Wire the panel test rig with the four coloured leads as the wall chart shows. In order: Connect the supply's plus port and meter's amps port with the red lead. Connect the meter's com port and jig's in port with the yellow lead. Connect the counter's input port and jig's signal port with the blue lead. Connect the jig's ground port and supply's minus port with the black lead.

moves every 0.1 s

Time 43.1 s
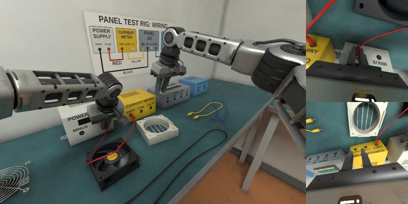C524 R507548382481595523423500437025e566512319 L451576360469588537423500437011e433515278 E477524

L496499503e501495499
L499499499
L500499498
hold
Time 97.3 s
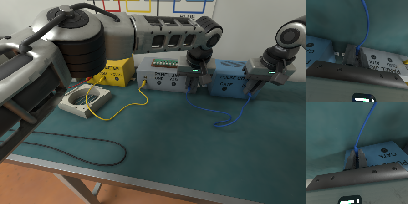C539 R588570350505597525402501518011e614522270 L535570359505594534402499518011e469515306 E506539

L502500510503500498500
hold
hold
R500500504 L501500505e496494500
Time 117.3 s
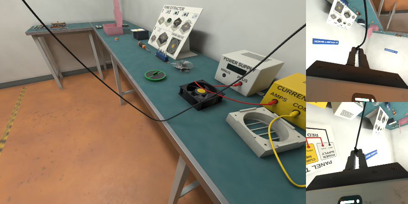C539 R583480322519539590402500521010e621504244 L438479338519526595402500520011e377508259 E506539

hold
B500500498
B500500491
B500500480
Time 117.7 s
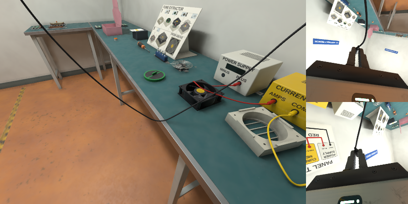C539 R583480322519540590402500521010e621504244 L438479339519526595402500520011e377508259 E506539

L501500500 B500500469
R501500499 B500500458
L501500500 B500500449
B500500441
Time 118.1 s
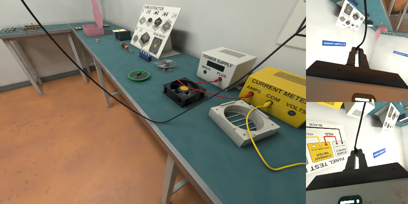C539 R583480322519540590402500521010e621504241 L438479339519526595402500520011e378508262 E506539

L501499500 B500500434
R501500500501501500500 B500500428
L501500500501501500500 B500500425
B500500424
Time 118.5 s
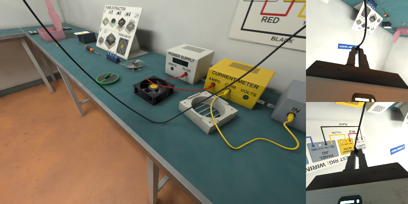C539 R584480322520539590402500521010e621504244 L439479339520526595402500520011e377508259 E506539

L499500500500500500500 B500500425
B500500427
B500500430
B500500435
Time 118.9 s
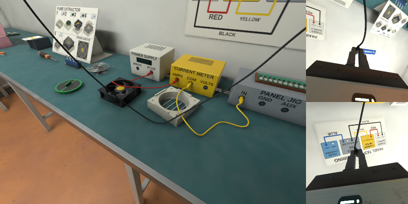C539 R584480322520539590402499521010e621504244 L439479339520526595402500520011e377508259 E506539

B500500443
R499500500 B500500452
B500500461
B500500471
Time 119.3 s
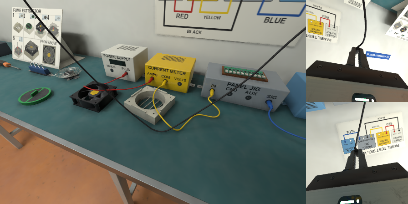C539 R583480322520539590402499521010e621504244 L439479339520526595402500520011e377508259 E506539

L499500499 B500500483
R499500501 L498500499 B500500494
hold
hold
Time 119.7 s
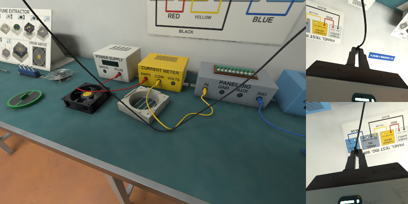C539 R583480322520539590402500521010e621504244 L438479338520526595402500520011e377509259 E506539

R500500500
hold
hold
hold
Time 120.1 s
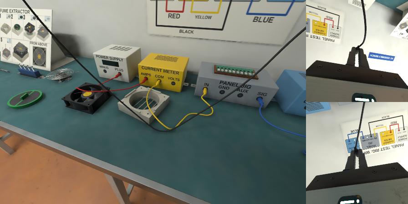C539 R583480322520539590402500522010e621504244 L438479338520526595402500520011e377509259 E506539

hold
hold
hold
R499504501499500500500 L500504502499500500500
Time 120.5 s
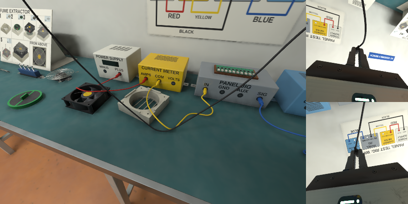C539 R583480323520539590402500522010e621504244 L438479339520526594402500520011e377509259 E506539

R498508502497501501500 L500509505497501501500
R495516503495501501500 L500517510495501501500
R493523505493501501500 L499524515492501501500
R491532507490502502500 L499533520490502502500
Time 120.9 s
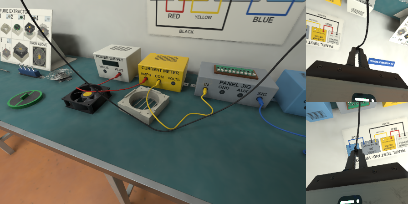C539 R581489324520547586403500523010e620504246 L438488344521536591402500522011e377510261 E506539

R488540508487502503500 L500541524487503503500
R485547509485503504500 L499548528485503504500
R484551510483503505500e493499517 L499551530484503504500e507497514
R483553511483503505500e492500518 L499553531484503504500
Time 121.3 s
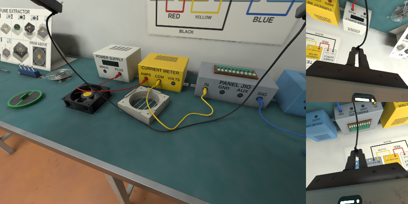C539 R574510329520567571404500528010e618505253 L438510356522557579404500527011e379510266 E506539

R483553510483503505500e491503521 L499552530484503505500
R484551510484503505500e491505521 L499551529484503505500
R485547509485503504500 L499549528485503505500
R486541507487502504500 L499544525486502504500
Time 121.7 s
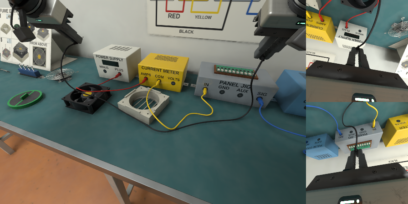C539 R567532333518583552405500532010e614506262 L438532369520576562405500531011e385509276 E506539

R487536506489502504500 L499539522488502504500
R490531505490502504500 L499533519490502504500
R491526505491501503500 L498528516491502503500
R493521504493500502500 L499522513494501502500
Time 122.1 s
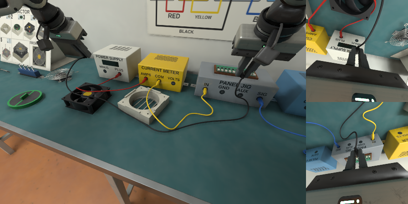C539 R562545335515591539406500535010e610510269 L437546377518585549406500534011e393510286 E506539

R494516503496500502500 L499517511496500502500e511500511
R496510502497500502500 L499512508
R498506501 L500507505
R499503500 L500505502
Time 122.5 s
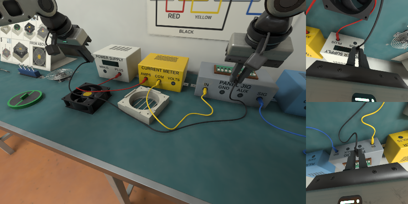C539 R561549336513593535406500535010e609512272 L437551380517587547406500534011e396511290 E506539

R499502500 L500502502
hold
L500500500
R500500500
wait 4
L499500500
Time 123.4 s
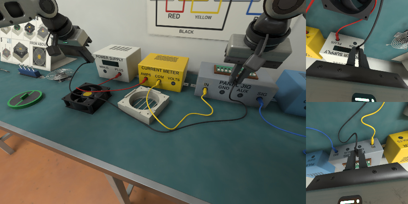C539 R561550336513593535406500534010e609512272 L437552381517587547406500534011e396511290 E506539

hold
hold
hold
R500504501 L500504501
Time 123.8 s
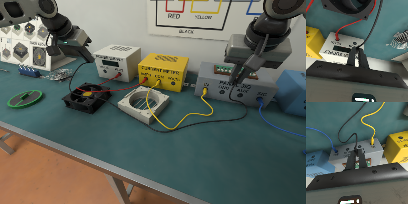C539 R561550336513593535406500534010e609512272 L437552381517587547406500534011e396511290 E506539

R500510502 L501509501
R500519504 L503517503
R499526505e500508503 L504524504
R499531506e500509503 L504528505
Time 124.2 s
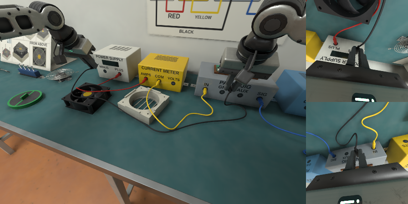C539 R561559338513593535406500535010e609515273 L438560382517587547406500534011e396514291 E506539

R499532507e499511505 L505529505
R500527507 L505524506
R501519508500500500500 L504516507
R502510508 L503508507
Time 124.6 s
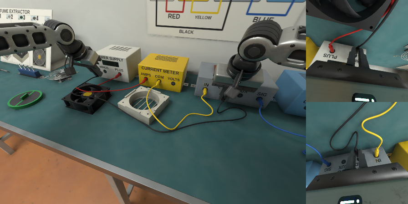C539 R561570341513593535406500535010e609519275 L440570385517587547406500534011e398518294 E506539

R502504507 L503502507
R503500506 L503500506
R503499506 L502500505
R502500505 L501500505
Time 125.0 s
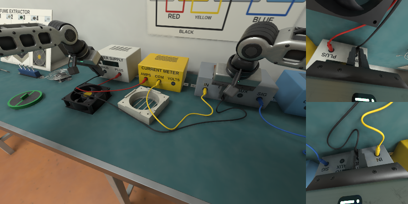C539 R562570344513593535406500534010e608520276 L441570388517587547406500534011e401518296 E506539

R501500505 L502500505
hold
R501500502 L500500502
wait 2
R502500505 L501500505
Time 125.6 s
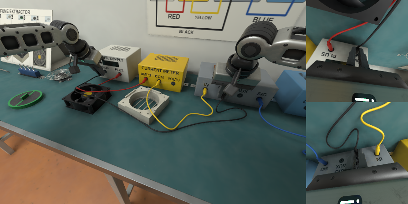C539 R562570345513593534406500534010e608520276 L441570389517587547406500534011e402519297 E506539

R503500508 L502500508
R504500509 L503500509
R504500510 L503500510
R504500511 L503500510
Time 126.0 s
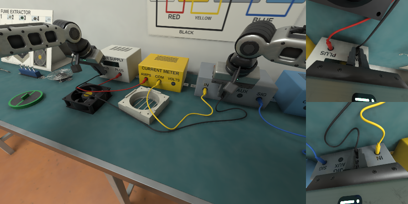C539 R563570347512593534406500534010e607521278 L442570391517587546406500534011e405519300 E506539

R503500509 L502500508
L502500507
hold
hold
R501500503 L500500503
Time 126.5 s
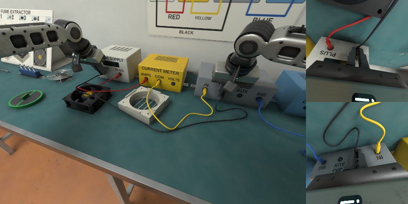C539 R563571347513594533406500534010e607521278 L442570391517587546406500534011e405519300 E506539

R500500499 L499500499
L499500498e496496497
R500500499
hold
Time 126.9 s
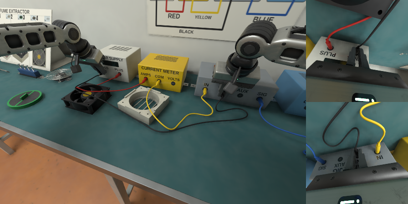C539 R563570346513593535406500534010e607521277 L442570390517587547406500534011e404518298 E506539

hold
R500500499500500500514 L499500498499500500513
hold
hold
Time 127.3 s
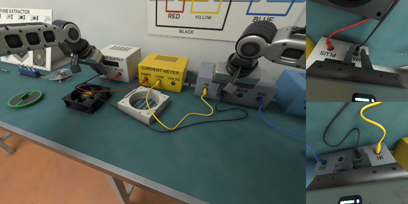C539 R563570346513593535406500534024e607521277 L442570390517587547406500534024e404518298 E506539

L500500500
R500498500 L500497500
R499493499 L500492499
R499486498 L499483497
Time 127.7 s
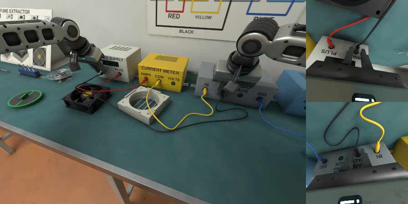C539 R563568346513593535406500534024e607520277 L441568390517587546406500534024e403518298 E506539

R499478496e499487497 L498474495500499500500
R500469492500498500540 L496464488500497500540
R501462487501494499540 L494458477499496500540e488479484
R504459480502492499540 L490460465498494500540e481479476
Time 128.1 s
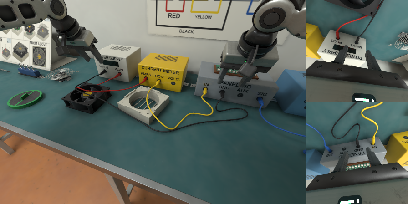C539 R563554341511592537404500529064e608514274 L439551382515587547404500529063e400511293 E506539

R508460472503491499512 L487469453498493501513e474486470
R510467468503491500500 L486478446497493501500e470493465
R511475468502492500500 L486483443497493500500e471499465
R510482472501494499500 L486487445497494500500e474504466
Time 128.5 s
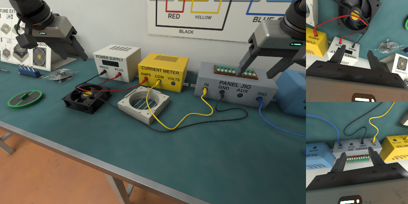C539 R567540328507591542401500516066e616511262 L433541358509589545402500519067e387507279 E506539

R508487477501495499500 L487489450498494501500
R506491484500496500500 L490491458498495501500
R504495490500498500500 L492492467498496500500
R502498495500499500500 L494495476498497500500
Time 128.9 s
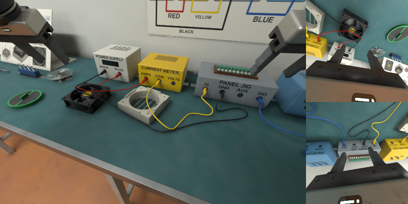C539 R569537321505590543401500511066e619512256 L428537341505590544401500512067e380511268 E506539

R500499498 L496497485
L498499492499499500500
L499500497
hold
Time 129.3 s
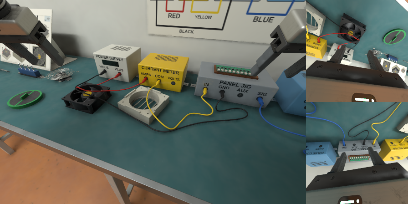C539 R569536321505590543401500511066e620512255 L428536338505590543401500510067e378512265 E506539

hold
hold
hold
hold
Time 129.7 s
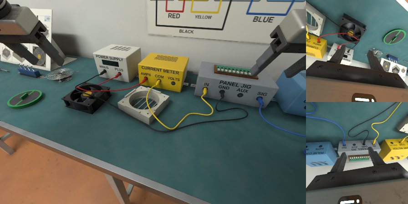C539 R569536321505590543401500511066e620512255 L428536338505590543401500510067e378512265 E506539

hold
hold
hold
hold
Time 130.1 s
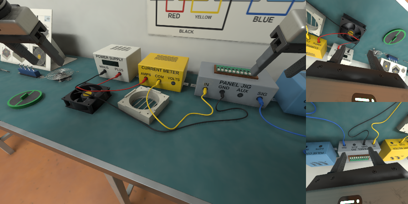C539 R569536321505590543401500511066e620512255 L428536338505590543401500510067e378512265 E506539

done
